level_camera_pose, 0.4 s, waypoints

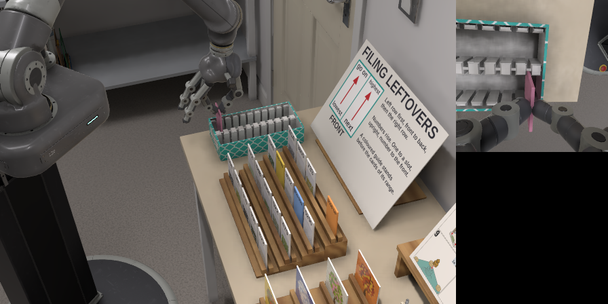R -79 1046 1363, -10 99 -3, -96 -11 -26, 0, tips 0 -13 175, 30 96 176, 0 9 178, -30 96 176. Base. Camera 1946, -3 67 75, 100 5 0
R480762591490599497404489474000t500500500i500500500m500500500r500500500 B500500500

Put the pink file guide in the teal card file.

R480765591490599497404490473000t500508497m500486494
